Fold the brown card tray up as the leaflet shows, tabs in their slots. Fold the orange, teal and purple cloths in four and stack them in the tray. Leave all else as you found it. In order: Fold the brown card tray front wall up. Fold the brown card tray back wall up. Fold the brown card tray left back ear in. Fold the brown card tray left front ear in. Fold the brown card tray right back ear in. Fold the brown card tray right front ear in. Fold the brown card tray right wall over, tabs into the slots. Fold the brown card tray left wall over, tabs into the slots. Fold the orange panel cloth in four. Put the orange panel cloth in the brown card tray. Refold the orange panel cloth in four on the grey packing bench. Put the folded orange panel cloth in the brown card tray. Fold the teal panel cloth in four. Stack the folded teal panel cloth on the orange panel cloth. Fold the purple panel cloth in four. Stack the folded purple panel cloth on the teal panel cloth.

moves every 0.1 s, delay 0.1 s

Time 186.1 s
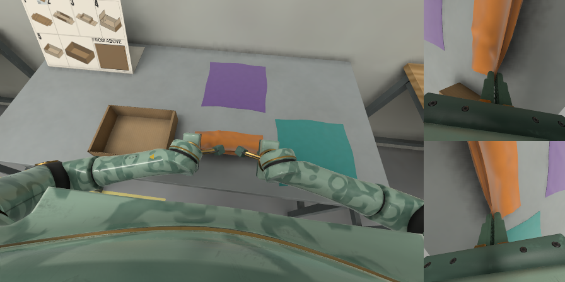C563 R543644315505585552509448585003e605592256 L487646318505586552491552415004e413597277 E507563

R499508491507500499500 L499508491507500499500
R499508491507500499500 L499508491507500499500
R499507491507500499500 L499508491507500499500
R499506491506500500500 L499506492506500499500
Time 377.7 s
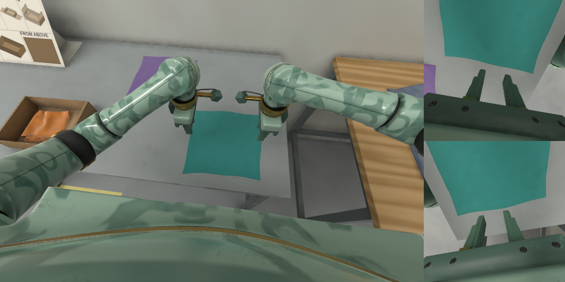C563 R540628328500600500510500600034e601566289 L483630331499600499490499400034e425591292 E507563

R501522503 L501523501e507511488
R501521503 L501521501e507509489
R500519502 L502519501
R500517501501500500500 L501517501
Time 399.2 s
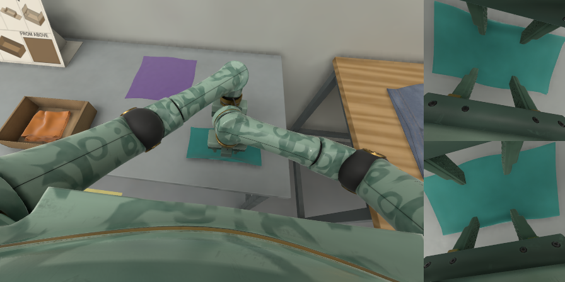C563 R512643319501599516600501491059e579589281 L513645336497597474400499510060e464581300 E507563

R502511499 L501510500
R502510499 L501511500
R502510499 L501511499
R502510500 L501509499
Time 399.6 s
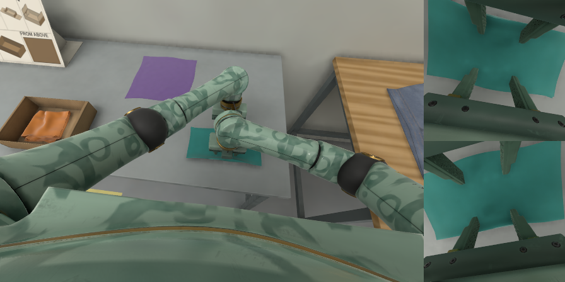C563 R513648319501599516600501491059e579590280 L514650336497596474400499509060e466581300 E507563

R501506499 L501506500
L500502500
hold
hold
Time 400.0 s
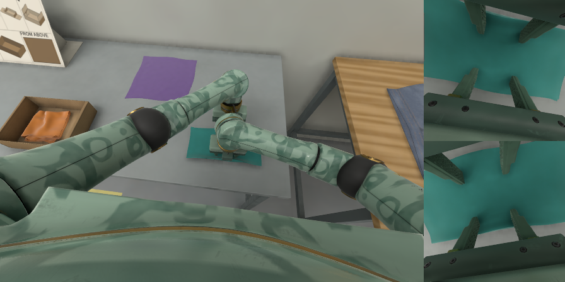C563 R514650319501599516600501491059e579591279 L514652336497597474400499510060e468580300 E507563

R500500500
R500501500 L500501499
R500502500 L500503499
R500503500 L500504498
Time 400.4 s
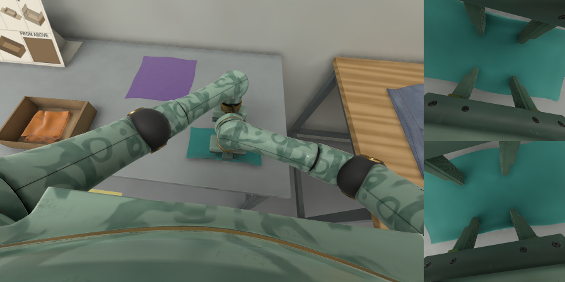C563 R514651319501599516600501491059e579591279 L514653336497597474400499509060e467580300 E507563

R500503500 L500504498
R500504500
hold
R500503500
hold
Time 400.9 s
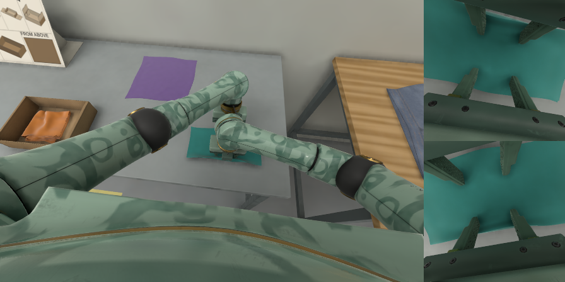C563 R514651319501599516600500491059e578591279 L514653336497597475400499509060e468580300 E507563

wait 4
L500503499
R500503500500500500496 L500503499500500500494
hold
hold
hold
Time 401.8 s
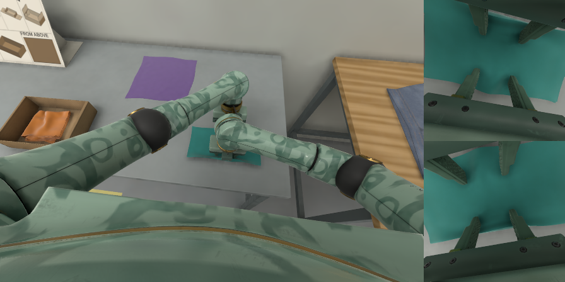C563 R514651319501599516600500491055e578591279 L514653336497597475400499509055e468580300 E507563

R500503500500500500494 L499503498499500500495
hold
hold
L499504499
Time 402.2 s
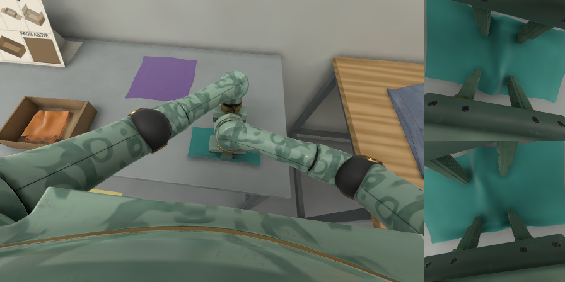C563 R514651319501599516600500491050e578591279 L514653336497597475400499509050e468580300 E507563

R501503500500500500495 L499504499500500500495
hold
hold
L499503498499500500500
R501504500500501500494 L499503498499500500494
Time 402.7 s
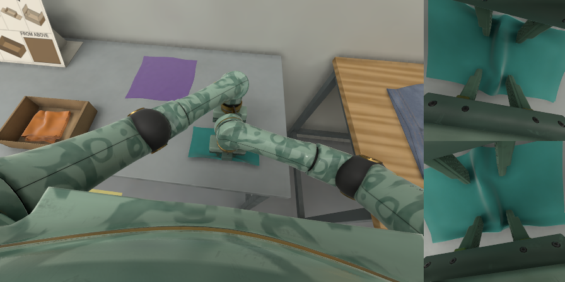C563 R514651319501599516600501491045e578591279 L514653336497597475400499509045e468580300 E507563

hold
R501503500
L499504499
R500503500500500500495 L499504499499500500494
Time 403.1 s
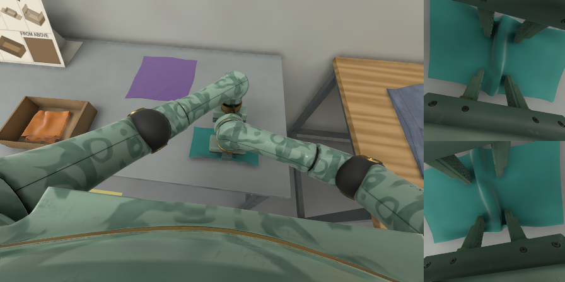C563 R514651319501599516600501490039e578591279 L514653336497597475400499509040e468580300 E507563

hold
L499503499500500500500
R501504500
R501504500500500500495 L499503499500500500495
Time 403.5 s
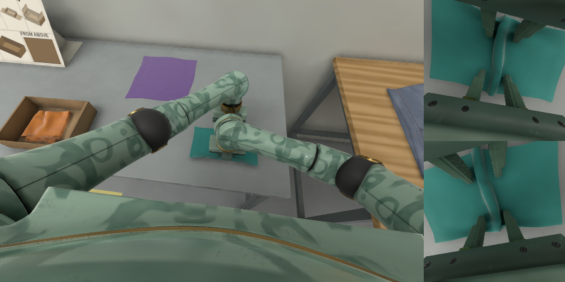C563 R514651320501599516600501490035e578591279 L514653336497597475400499509034e468580300 E507563

R501503500
L499504499
hold
R501503500499500500494 L499504499499500500494
L499503499
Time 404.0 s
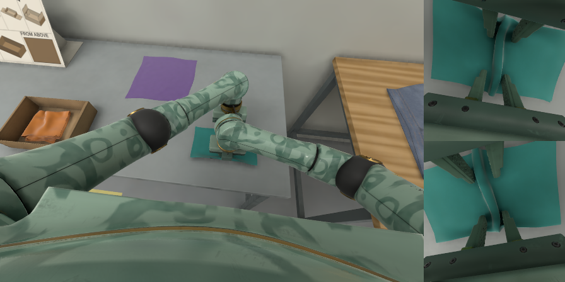C563 R514651320501599516600501491025e578591279 L514653336497597475400499509025e468580300 E507563

R500504500
hold
R501503500500500500494 L499504499500500500494
hold
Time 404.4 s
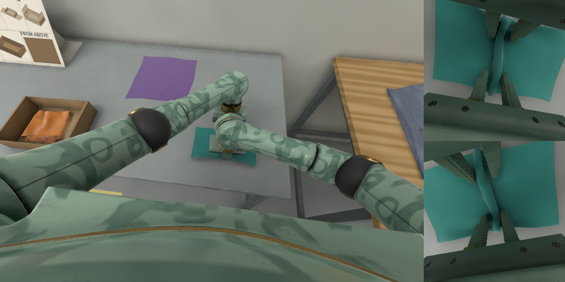C563 R514651320501599515600501491020e578591279 L514653336497597475400499509020e468580300 E507563

hold
hold
R500504500500500500494 L499503499499500500494
hold
R501503500
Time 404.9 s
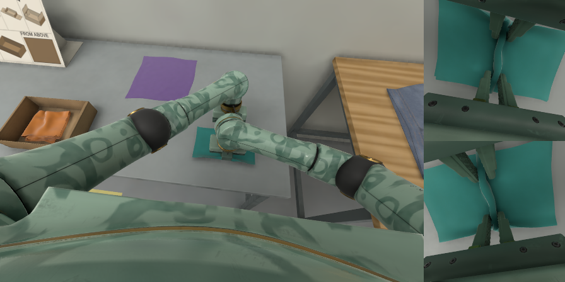C563 R514651320501599516600501491015e578591279 L514653336497597474400499509015e468580300 E507563

L499504499
R500503500500500500495 L499504499500500500494
hold
hold
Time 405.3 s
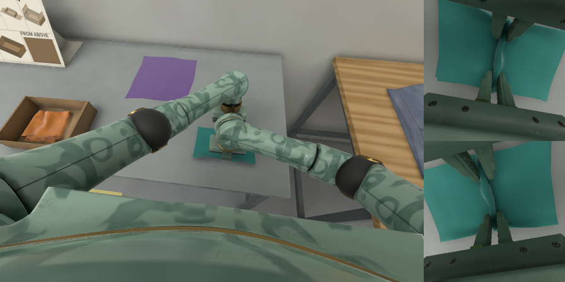C563 R514651320501599516600501491012e578591279 L514653336497597475400500509011e468580300 E507563

R501504500 L499503499
R501504500500500499496 L499503499500500500496
L499504499
R501503499
hold
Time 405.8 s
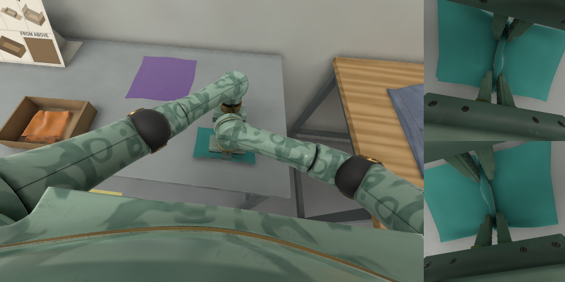C563 R514651320501599516600500491010e578591279 L514653336497597475400500509010e468581300 E507563

R501504500500500500496 L499504499499500501492
L499503499
R501504499499500500500 L499503499500500500497
hold
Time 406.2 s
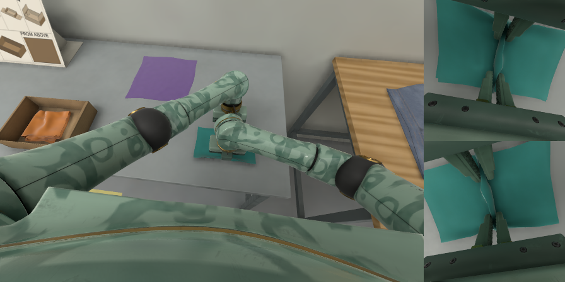C563 R514651320501599517600500491009e578591279 L514653336497597474400499509009e468580300 E507563

hold
hold
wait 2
R501503499
hold
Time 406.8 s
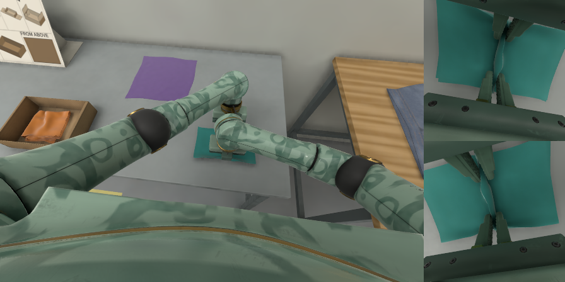C563 R514651320501599516600500491009e578591279 L514653336497597475400500509009e468580300 E507563

R500502499 L499502499
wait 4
R500502499
hold
hold
R500502499500500500497 L499501499
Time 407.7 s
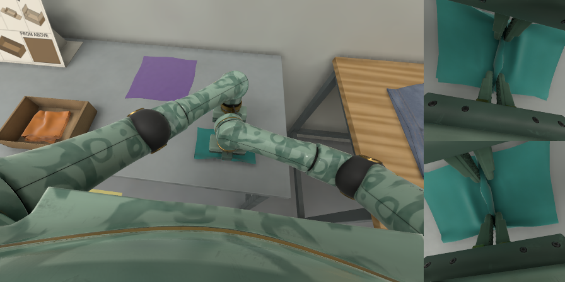C563 R514651320501599516600500491007e578591279 L514653336497597475400499509009e467581300 E507563

R500501499
L499500500
R500502499499500500500
R500502499499500500497
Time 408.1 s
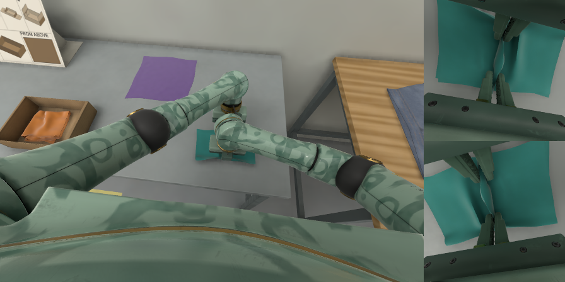C563 R514651319501599516600500490004e578591279 L514653336497597475400499509009e467581299 E507563

hold
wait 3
R500497499 L500496500
R500492499 L500491500
R500489500 L499488499
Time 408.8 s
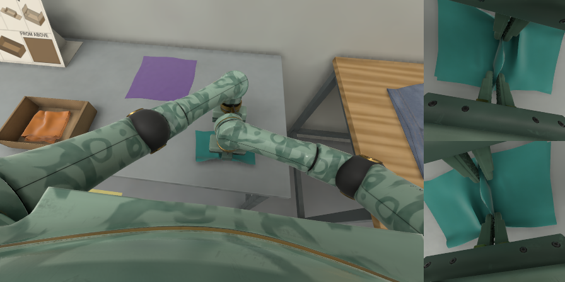C563 R514650319501599516600500491004e578591279 L514652336497597475400499509009e467581299 E507563

R500488501 L499487499
R500488501 L500488499
R500488500 L500488500
R500488500 L500488500
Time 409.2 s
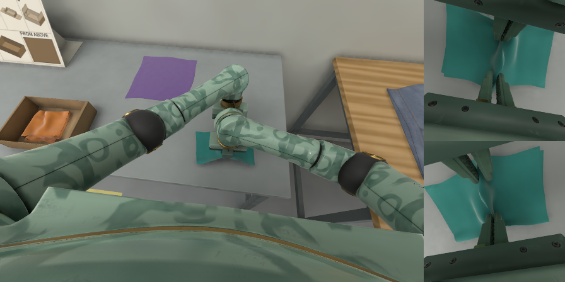C563 R514645320501599516600500490003e579590280 L514647336497597475400499509009e464582300 E507563

R500489500 L499489500500500499500
R499493500 L499493499
hold
hold
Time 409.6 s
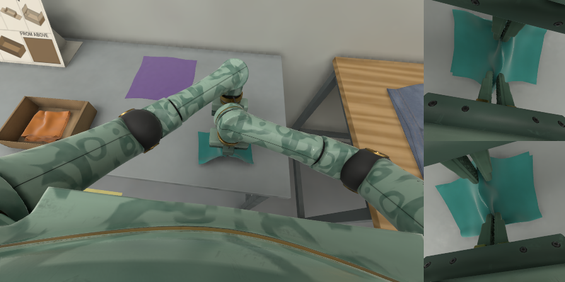C563 R514641320501599516600500491003e580589281 L514643336498597475400500509009e463582300 E507563

hold
R500492499 L501491500
R501484499 L501483500
R501480500 L500481500
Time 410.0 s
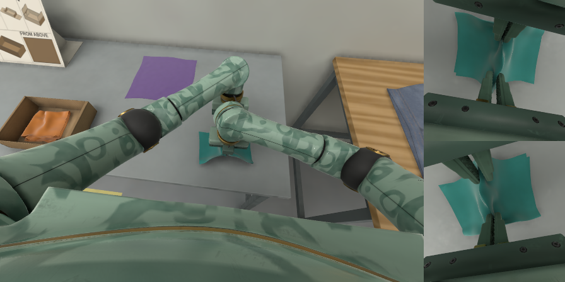C563 R514639319501599516600500491003e580588282 L514640336498597475400500509009e462582300 E507563

R500480500 L499481499
R500481500 L500481499
R500481500 L501481499
R501481500 L501481499
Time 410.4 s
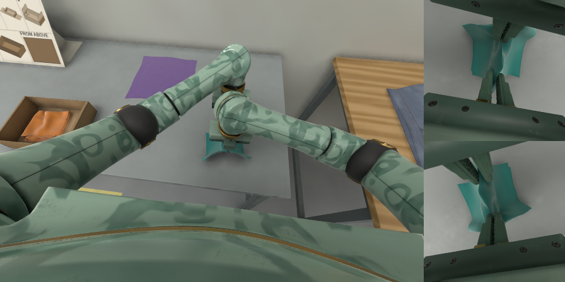C563 R514630319501599516600500491003e581585285 L514632336498597475400500509009e461581302 E507563

R501481500 L500481499
R501481500 L500481500
R500481500 L500481500
R500481500 L500481499
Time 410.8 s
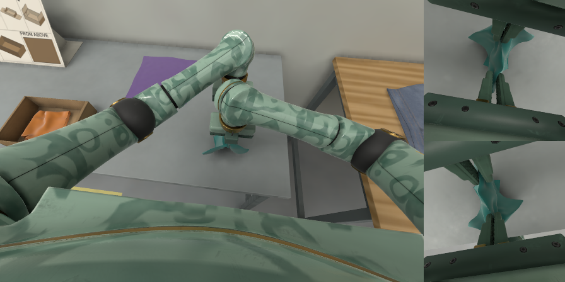C563 R514622320501599516600501491003e582581288 L514623336498597475400500509009e459578304 E507563

R500482499 L500482499e494486512
R501489499 L500489499e495488510
L500496499499500500500
R500500500
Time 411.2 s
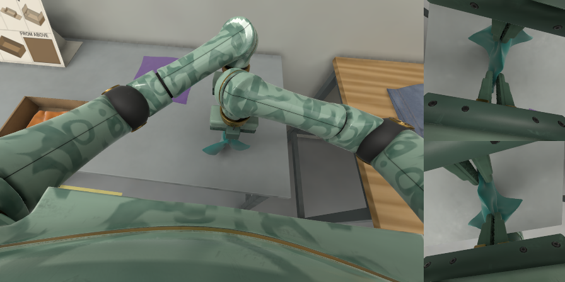C563 R514616319501599516600500491003e583576291 L514618335498597475400500509009e457573308 E507563

hold
hold
hold
hold
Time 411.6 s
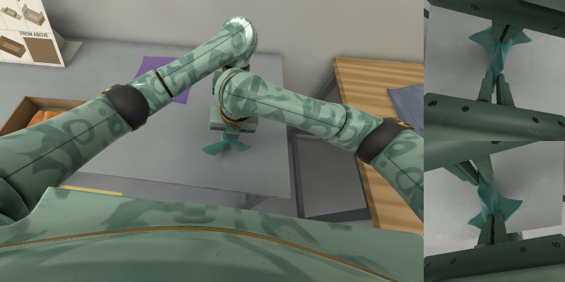C563 R514616319501599516600500491003e582576291 L514618335498597474400500509009e457573308 E507563

hold
hold
hold
hold
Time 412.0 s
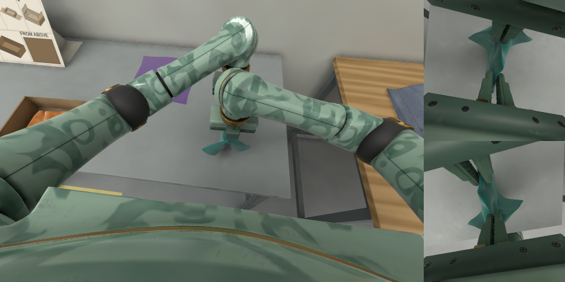C563 R514616319501599516600500491003e582576291 L514618335498597474400500509009e457573308 E507563

hold
hold
hold
hold
hold
